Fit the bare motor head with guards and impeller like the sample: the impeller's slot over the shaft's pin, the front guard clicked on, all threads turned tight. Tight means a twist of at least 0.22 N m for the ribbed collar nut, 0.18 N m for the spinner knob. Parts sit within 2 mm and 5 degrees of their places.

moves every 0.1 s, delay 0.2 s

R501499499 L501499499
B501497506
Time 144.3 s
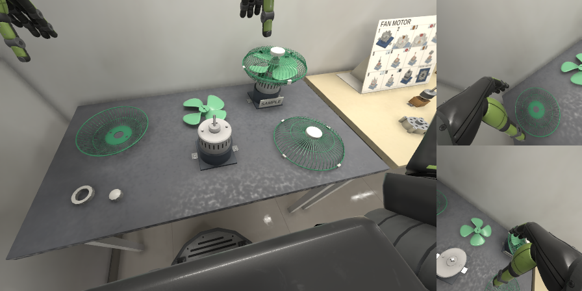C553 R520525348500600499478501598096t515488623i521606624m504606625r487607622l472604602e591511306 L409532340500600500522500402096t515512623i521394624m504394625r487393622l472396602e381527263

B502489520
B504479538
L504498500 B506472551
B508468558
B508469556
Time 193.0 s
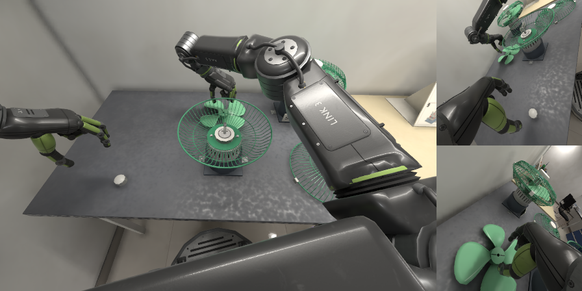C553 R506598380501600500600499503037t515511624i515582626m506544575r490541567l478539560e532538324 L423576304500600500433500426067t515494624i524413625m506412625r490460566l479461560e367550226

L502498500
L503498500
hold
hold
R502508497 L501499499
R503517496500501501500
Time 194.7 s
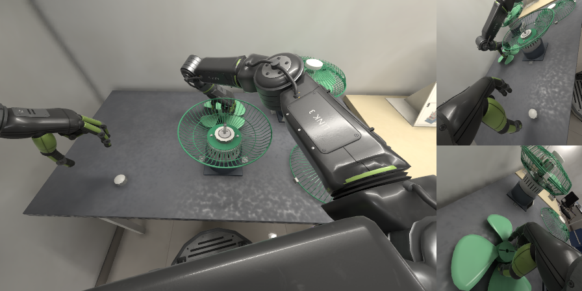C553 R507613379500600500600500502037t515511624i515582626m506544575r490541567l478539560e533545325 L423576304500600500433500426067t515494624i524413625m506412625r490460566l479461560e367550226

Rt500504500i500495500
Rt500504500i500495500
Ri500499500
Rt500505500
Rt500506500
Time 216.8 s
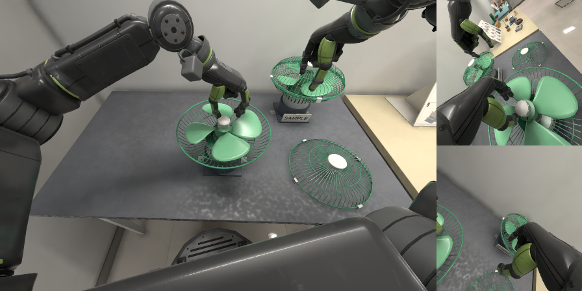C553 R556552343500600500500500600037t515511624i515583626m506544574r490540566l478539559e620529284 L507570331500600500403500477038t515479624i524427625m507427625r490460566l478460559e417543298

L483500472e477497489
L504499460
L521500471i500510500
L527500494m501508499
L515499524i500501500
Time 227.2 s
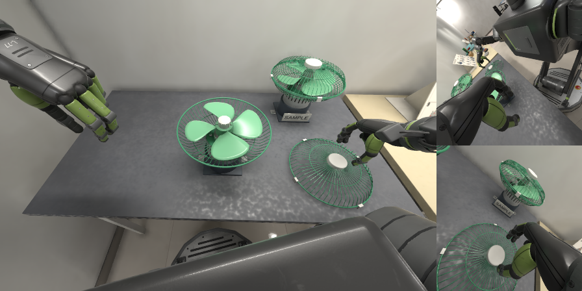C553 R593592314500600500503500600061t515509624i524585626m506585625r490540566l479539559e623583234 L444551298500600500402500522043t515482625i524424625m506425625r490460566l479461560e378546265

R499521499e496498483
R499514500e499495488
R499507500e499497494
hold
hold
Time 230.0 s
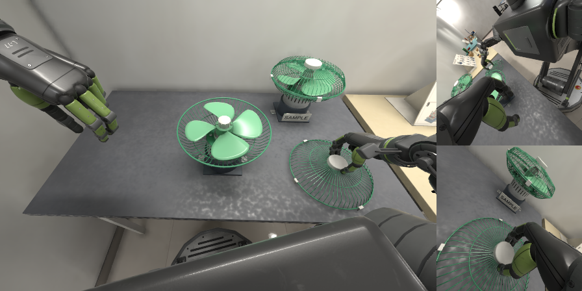C553 R593603314500600500503500600047t515511625i523573625m506571626r490540564l479539557e620584226 L444551298500600500402500521043t515482625i524424625m506425625r490460566l479461560e378546265

Rr500500497l500500498
R500496500
R500488500r500501497l500500498
R499475501500498500500e507493515
R497463501500493500500e510491521
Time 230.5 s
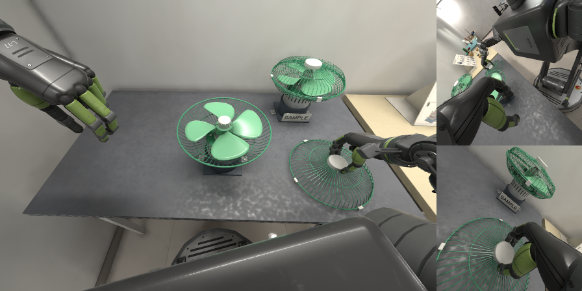C553 R593602314500600500503500600046t515511625i524573625m506570626r490540560l479540554e621584226 L444551298500600500402500521043t515482625i524424625m506425625r490460566l479461560e378546265

R495454501500489500500m500483494r500501498l500501499e513485527
R493450501500488500500e514480531
R492449501500487500500e513477534
R491448501499486500500t501531494r499502499l500501499e512474536
R491448501499487500500e510472536
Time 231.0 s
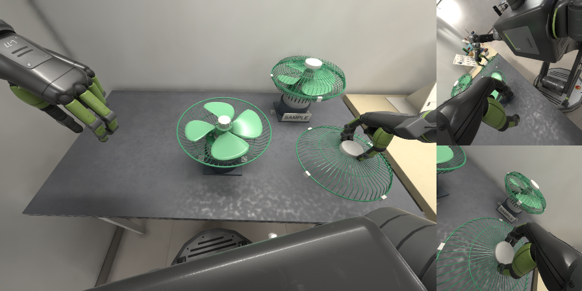C553 R592582314500600500489500599046t516511625i524573625m506570626r490541557l478540552e626577238 L444551298500600500402500521043t515482625i524424625m506425625r490460566l479461560e377546265

R491448501500487500500e507469534
R487451501500487500500e505467531
R481453502500487500500e502464532
R471464504500487500500
R459477505500486500500
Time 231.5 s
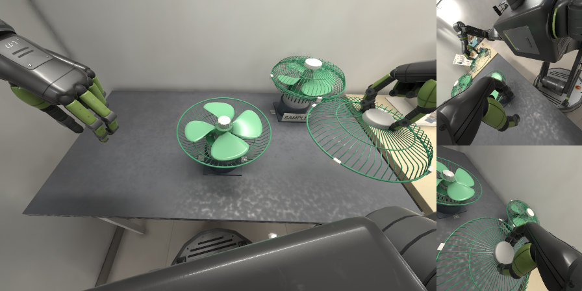C553 R585552315500600500461500592046t515511625i524573625m506571626r490543556l478541551e631557260 L444551298500600500402500521043t515482625i524424625m506425625r490460566l479461560e377546264

R452490506500487500500
R450497506500487500500
R449500506500487500500
R448501506500487501500
R449501507500487501500e487474524
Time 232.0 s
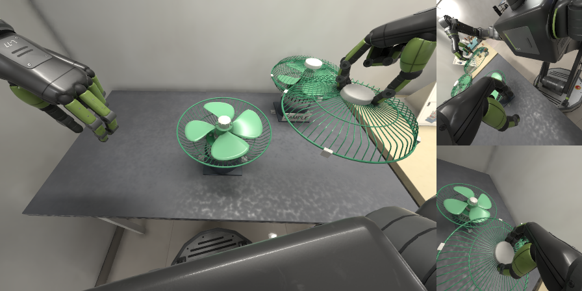C553 R565543318500600500441500581046t515511625i524573625m506571626r490543556l478541551e629544271 L444551298500600500402500521043t515482625i524424625m506425625r490460566l479461560e378546264

R449501507500487501500e483472525
R449501506500487501500
R449502506500487500500
R449501507501487501500
R449501507501487501500
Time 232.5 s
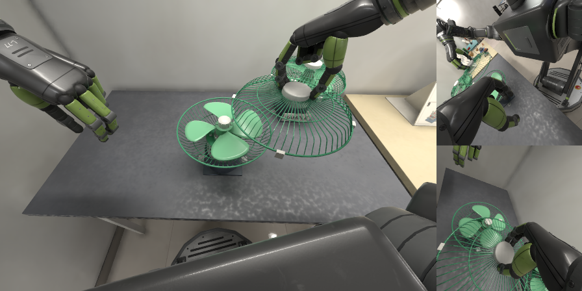C553 R537544321500600499422501563046t515511625i524573625m506571626r490543556l478541551e620529286 L444551298500600500402500522043t515482625i524424625m506425625r490460566l479461560e378546264

R451502506501487501500e469482527
R453502505501488501500e467484525
R465505504500491501500e475492519
R483511502500494500500 L500499499
R496511500
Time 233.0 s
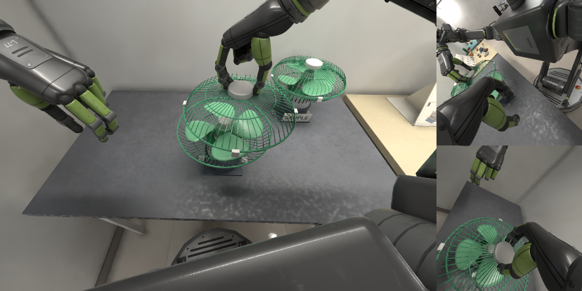C553 R507546325500600500409500540046t515511625i524573625m506571626r490543556l478541551e600518304 L444551298500600500402500522043t515482625i524424625m506425625r490460566l479461560e378546264

R501505499501499501500
hold
R501498499
hold
hold
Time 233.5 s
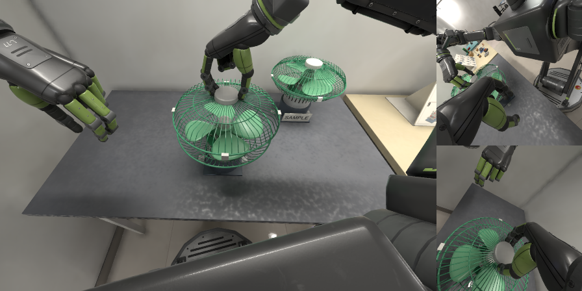C553 R504550325500600500407500537046t515511625i524573625m506571626r490543556l478541551e600519305 L444551298500600500402500522043t515482625i524424625m506425625r490460566l479461560e378546264

hold
R502498499
hold
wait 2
R499506499
R498514500
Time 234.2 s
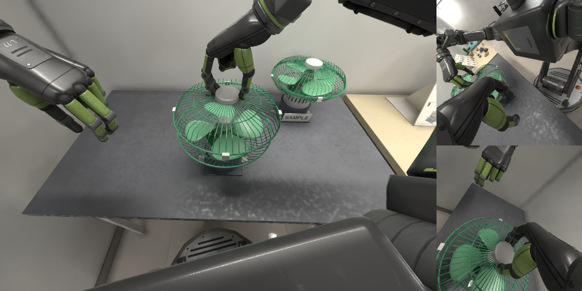C553 R505550325500600500407500537046t515511625i524573625m506571626r490543556l478541551e600519305 L444551298500600500402500521043t515482625i524424625m506425625r490460566l479461560e378546264

R499521501
R499523501
R499520500501500500500
R500513499
R500505498
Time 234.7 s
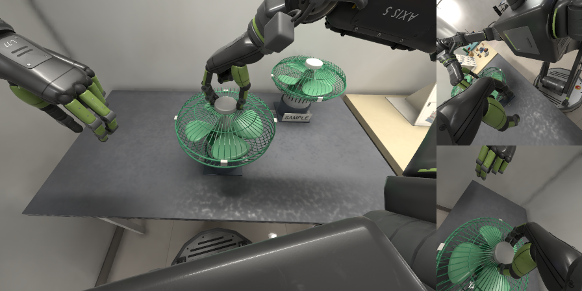C553 R504558326500600500407500537046t515511625i524573625m506571626r490543556l478541551e601523306 L444551298500600500402500521043t515482625i524424625m506425625r490460566l479461560e378546264

hold
R501499499
hold
hold
R500502499
R500504499
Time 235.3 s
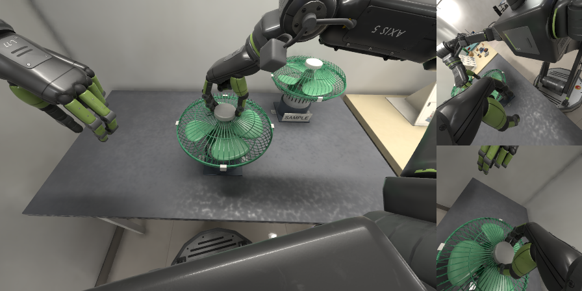C553 R504562326500600501407499537046t515511625i524573625m506571626r490543556l478541551e601524306 L444551298500600500402500521043t515482625i524424625m506425625r490460566l479461560e378546264

R500507499e501500500
R500510499e501501500
R501512499e501504501
R501514499e501504501
hold
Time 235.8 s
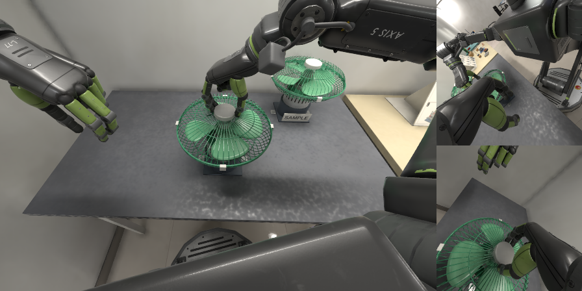C553 R504563327499600502407498537046t515510624i524572625m506570625r490543556l478541551e601524307 L444551298500600500402500522043t515482625i524424625m506425625r490460566l479461560e378546265

hold
R502509499
R502505499
R501501499
R501498499
R501497499
